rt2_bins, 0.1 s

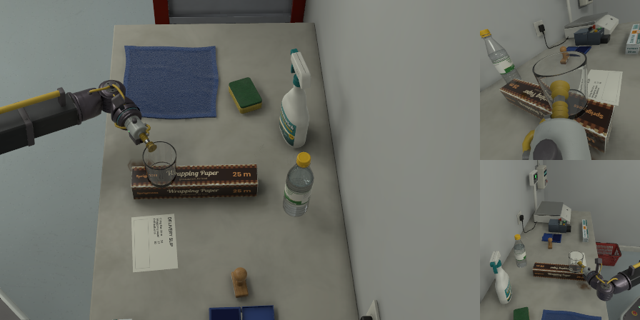R 431 631 135, 98 -20 -1, -20 -98 0, 0. Camera 1195 53 1457, -37 43 -82, 74 67 3

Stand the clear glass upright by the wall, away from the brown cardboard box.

0 128 128 130 128 127 128 255
